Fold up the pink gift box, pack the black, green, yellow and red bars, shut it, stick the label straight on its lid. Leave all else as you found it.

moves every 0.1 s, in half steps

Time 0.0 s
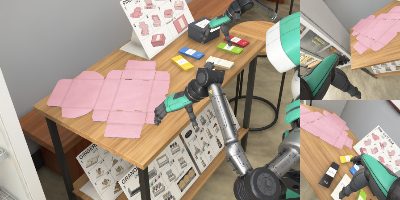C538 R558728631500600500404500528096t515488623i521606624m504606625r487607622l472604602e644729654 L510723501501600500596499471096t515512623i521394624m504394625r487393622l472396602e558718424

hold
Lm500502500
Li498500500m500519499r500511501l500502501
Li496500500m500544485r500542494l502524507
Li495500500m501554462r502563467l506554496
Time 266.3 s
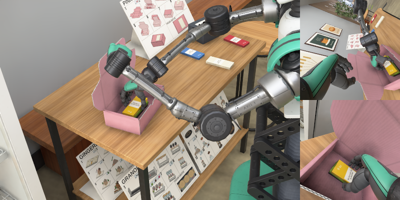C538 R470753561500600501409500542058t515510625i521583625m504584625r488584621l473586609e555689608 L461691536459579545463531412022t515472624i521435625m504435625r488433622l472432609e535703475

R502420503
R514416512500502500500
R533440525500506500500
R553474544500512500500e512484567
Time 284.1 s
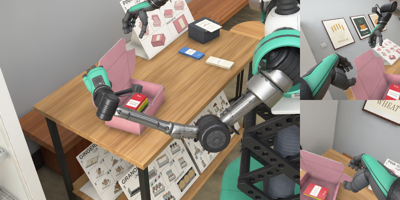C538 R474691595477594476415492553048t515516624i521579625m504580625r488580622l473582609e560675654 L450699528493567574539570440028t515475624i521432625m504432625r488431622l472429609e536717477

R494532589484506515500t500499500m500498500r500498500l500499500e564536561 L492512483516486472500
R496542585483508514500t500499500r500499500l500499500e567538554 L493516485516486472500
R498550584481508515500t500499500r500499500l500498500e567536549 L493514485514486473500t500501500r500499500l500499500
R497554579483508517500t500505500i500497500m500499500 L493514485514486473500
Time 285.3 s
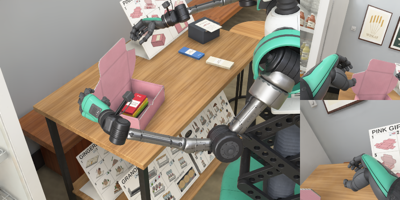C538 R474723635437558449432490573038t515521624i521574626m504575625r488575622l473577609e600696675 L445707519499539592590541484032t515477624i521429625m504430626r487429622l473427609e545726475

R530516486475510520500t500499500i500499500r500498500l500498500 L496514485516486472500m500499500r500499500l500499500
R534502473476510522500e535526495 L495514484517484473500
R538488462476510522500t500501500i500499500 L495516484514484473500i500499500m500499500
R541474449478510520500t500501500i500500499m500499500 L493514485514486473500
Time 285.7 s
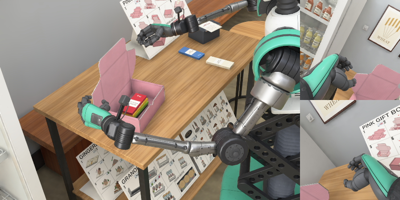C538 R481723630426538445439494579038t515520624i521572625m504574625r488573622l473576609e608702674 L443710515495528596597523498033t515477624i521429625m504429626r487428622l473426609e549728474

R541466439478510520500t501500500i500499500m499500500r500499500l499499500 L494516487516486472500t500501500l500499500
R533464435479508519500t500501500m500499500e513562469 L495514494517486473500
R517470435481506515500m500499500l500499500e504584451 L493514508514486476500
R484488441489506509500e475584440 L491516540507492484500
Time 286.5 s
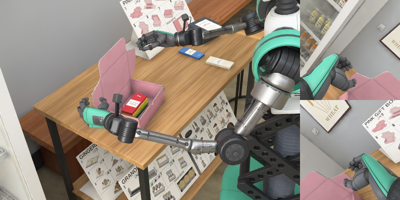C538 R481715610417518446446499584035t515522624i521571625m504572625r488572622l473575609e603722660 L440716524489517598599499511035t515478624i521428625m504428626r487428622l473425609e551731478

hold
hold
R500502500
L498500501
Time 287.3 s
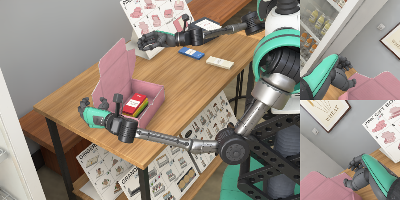C538 R481715610417518446445499584035t515522624i521571625m504572625r488572622l473575609e603722660 L440716524489518598599500511035t515478624i521428625m504428626r487428622l473425609e551731478

R464508478t500502500i500498500m500498500r500498500l500498500 L498508545t500498500i500502500m500502500r500502500l500502500
R456510471497498500500t500504500i500497500m500499500 L495510555501498502500t501496499i500502500m500502499
R459510471t500501500i500499500m500498500 L497510551t500499500i500501500m500501500r500501500
R475504482 L499506531i500501500
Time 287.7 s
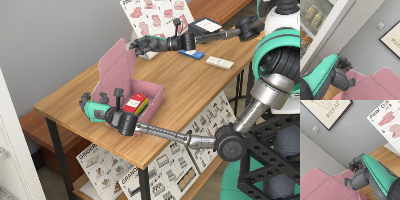C538 R472718604418517445445501583031t515524624i521569625m504570625r488571622l473573609e596726654 L440718535489517598599500511031t515476624i521430625m504430625r487430622l473427609e551732482

hold
hold
Rt500502500i500497500m500498500r500497500l500498500 Lt500498500i500502500m500503500r500503500l500502500
Rt500505500i500495500m500495500r500494500l500495500 L500500500t500495500i500504500m500506500r500505500l500505500
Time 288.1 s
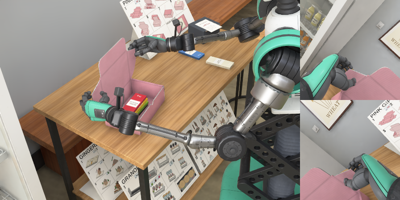C538 R472718603418517445445500583029t515524624i521568626m504569625r488569622l473572609e595727653 L440718535488517598599500512028t515475624i521431625m504432626r487431622l473428609e551733483

Ri500495500 Li500504500r500505500
Rt500505500i500494500m500495500r500494500l500495500 Lt500496500i500504500m500506500r500506500l500505500
Rt500504500i500494500m500495500r500494500l500495500 Lt500496500i500504500m500506500r500506500l500505500
Rt500504500i500494500m500495500r500494500l500495500 Lt500496500i500504500m500506500r500506500l500505500
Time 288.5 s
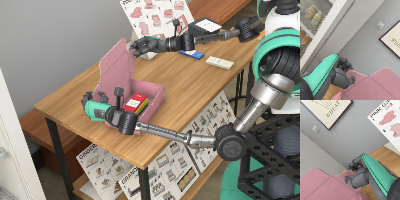C538 R472718603418517445445500583016t515531624i521561626m504562625r488561622l473565609e595727653 L439718535488517598599500512016t515470624i521437625m504440626r487438622l473435609e551733483

Rt500504500i500494500m500495500r500494500l500495500 Lt500496500i500504500m500506499r500506500l500505500
Rt500504500i500494500m500495500r500494500l500495500 Lt500496500i500504500m500506499r500506500l500505500
Rt500504500i500494500m500495500r500494499l500495500 Lt500496500i500504500m500505500r500506499l500505500
Rt499500500i500494500m500495500r500499499l500495500 Lt500496500i500505500m500504500r500500499l500505500
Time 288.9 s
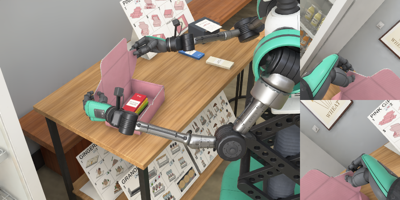C538 R472718603418517445445500583006t515534625i521554626m504556625r487556622l473558609e595727653 L439718535488517598599500512006t515466625i521442625m504446625r487444622l473442609e551733483

Rm500495500l500495500 Lt500501500i500505500m500504500l500505500
Rt500504499i500497499m500500499r500498499l500493500 Lt500501500i500505500m500501500l500505500
Rt501512497i500494498m500500499r500499500l500494500 Li500505500
Rt502518494i499492496m500498498r500498499 Lt500494499i500501499m500502499l500504500
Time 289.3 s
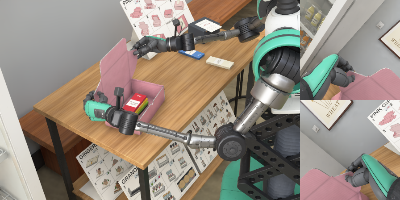C538 R472718603418517445445500583003t515534625i521550625m504553624r487555622l472553610e595727653 L439718535488517598599500512004t515466625i521447626m504447626r487442621l473447609e551733483

Rt502520493i499492497r500498499l501497499 Lt501488497i499503498m500504498r500501500
Rm500497499l501497499 Lt502482494i499506497m500506497
Rr500499500 Li499507497r500502499l500502499
Ri499492496 Lt502484494i500508497m501507497l500503499
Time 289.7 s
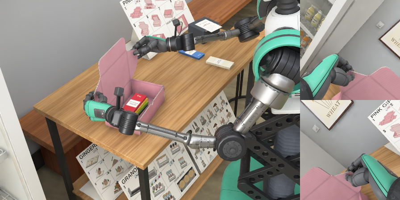C538 R472718603418518445444500583000t515536624i521550625m504552624r487554621l472552610e595726653 L440718535488517598599501512000t515462624i521448625m504447626r487443621l473448610e551732483

hold
Rr500499500l502498499 Lt501484494
Li499507497
hold
Ri500492497r501498499
hold
L501498502
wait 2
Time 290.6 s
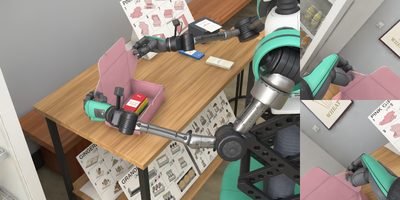C538 R472718603418518445444500583000t515536624i521550625m504552624r488554621l473552610e595726653 L440718535488518598599501512000t515462624i521448625m505448626r487444621l472449609e551732483

hold
R513500484498516501500 L521502501500484497500
R526500469498532501500e493538447 L542502502500470497500
R530500458497536500500 L552502507502464499500
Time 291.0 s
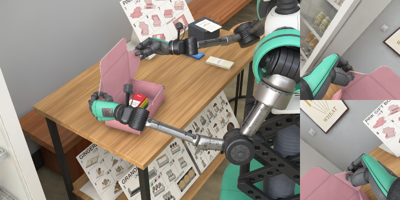C538 R475718600411518458457499590000t516537624i521550625m504552624r488554621l472552610e594730648 L444718535475519595597500526000t515462624i521449624m505448626r487444621l472450609e557736482

R521500455496536501500 L545502515504464499500m500507496l501502499e572540535
R513502452497538502500t500516494m501496498l502499499 L542502523504466499500e567536554
R508502450498538501500 L541502529503466500500e566532573
R507504448498536501500 L542504530502464499500e568526589
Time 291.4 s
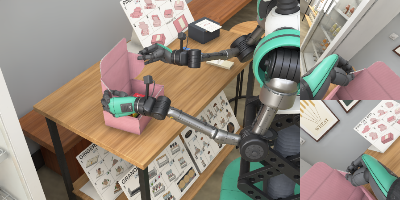C538 R478718592403518484483500599000t516538624i521551626m505552624r488553621l474550608e589737631 L452718538451518585586500550000t515462624i521449624m504449625r487444620l473451608e572744492

R507508448498534501500t500514495i499490496m500497499l499502501 L542508527500466500500e570516590
R521518453500524500500 L546518512500476500500e565510543
R534530460500512500500 L549530497500488500500e560506485
R539542466 L547542488i499505498m500507497l499500501e553504445
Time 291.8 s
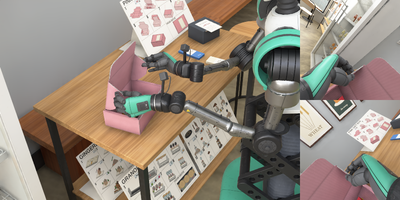C538 R484722585401516499499501600000t515537624i523552626m504553625r488553621l473552609e586739617 L461722538437517576577500564000t515462624i521447625m504447626r487444620l473451609e586746501

R539550472499496498500 L543550486500504500500e545498428
R533554481500492497500 L534554485500508497500t501485495i499508497e533494417
R527552489500492497500 L526552484500508497500e521488417
R515536493t503515495l500499500 L512534490499506498500
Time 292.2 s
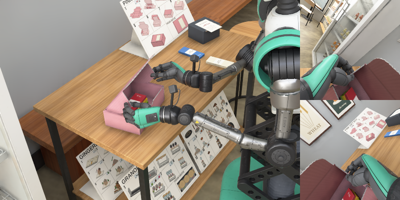C538 R490731582401516497497501600001t514537624i523553626m504553625r488553621l473552609e593742619 L468731535440517578579500561000t513462624i521447625m504447626r487444620l472451609e593745486

hold
L502506499
Lt504484494i500507498m501508496
Rt504519493i497486494m500494497l500499500 L500504500t503488496i500505498m501506497
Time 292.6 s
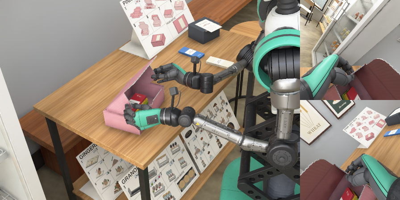C538 R491733582401516496496501600001t514537624i523553626m504553625r488553621l473551609e594742619 L468733534440517578580500561001t514463624i521447625m504447626r487444620l472451609e594745484

Rt505525489i497482492m500493496r500499500 Lt501496499i500502499m500502499
Rt506526489m500492496l500499499 Lt499500500i499500500m499499500r500499500
Rl500499499 Lt499501500i499499500m499498500r500498500l500498500
Ri501483493m501492496r500499500 Lt499501500i500498500m500498500
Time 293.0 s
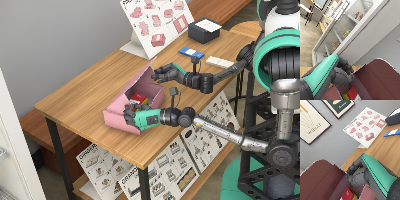C538 R491733582401517496496500600000t513537624i518552626m503553625r488552621l473550608e594742619 L468733534441517579580500560004t513465625i520446625m503445626r487443620l472450609e594745484

L498498501500502500500r500501500l500498500
Lt500501500i500499500m500498500r500501500l500498500
Lt500503500i500497500m500497500r500499500l500497500
Lt500502500
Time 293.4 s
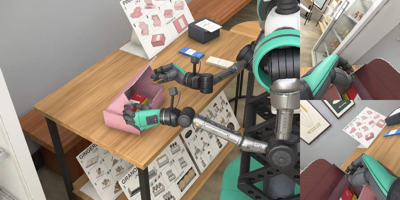C538 R491733582402517496496501600000t516537624i523552626m504552624r488551621l473550608e594742619 L468733535441517579580500560009t513467625i521443625m504443626r487443620l472447609e593745483

R499500498500496500500 Lt500500499m500499500
R500500500 Lt501499500m500498500l500497500
Lt501499500m500498499r500499501l500494500
Lt501501500i500497500m500496499r500497501l500493500
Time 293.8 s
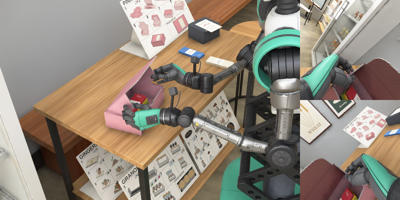C538 R491733582402517495495500600000t516537624i523552626m504552624r488551621l473550608e594742619 L468733535441517579580500560010t514466624i521442625m504440626r487441621l472442609e593745483

Lt501502500r500496501l500494500
Li500497500l500494500
hold
Lt501503500i500497500m500498500r500497500l500496500
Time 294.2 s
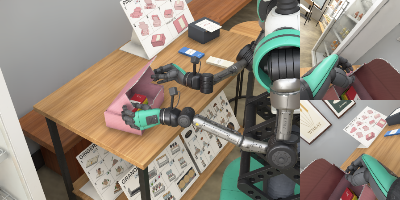C538 R491733582402517495495500600000t516537624i523552626m504552624r488551621l473550608e594742619 L468733535441517579580500560015t515468624i521438625m504438625r487438622l472436609e593745483

L500498500i500497500m500497500l500497500
Lm500498500
Lt500501500
L503498495500502500500t500503500i500497500m500498500r500497500l501497500
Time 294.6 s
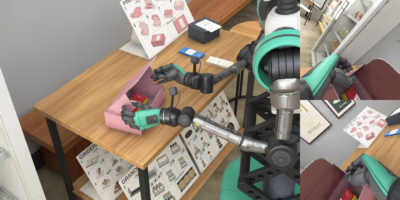C538 R491733582402517495495500600000t516537624i523552626m504552624r488551621l473550608e594742619 L468733535441517579580500560020t515471624i521435625m504435625r487435622l472433609e593745483

L515490465500514500500
Rt503526489i497482492r500499500 L522482434500528500500t500503500m500497500r500497500
L498478417500532500500t500503500i500497500m500497500r500497500l500497500
L466476419498526501500
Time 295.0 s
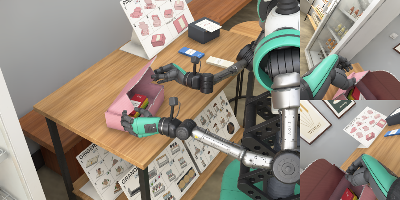C538 R491733582402517495495500600000t515538624i519552626m504552624r488550621l473550608e594742619 L470729521456517588590500544028t515475624i521432625m504432625r487431622l473429609e589732456

L457468443488518502500t500502500m500498500r500498500
L466458471477512503500l500499500
Ri500483493m501492496r500499500 L478452495470508504500
L483450508465506505500
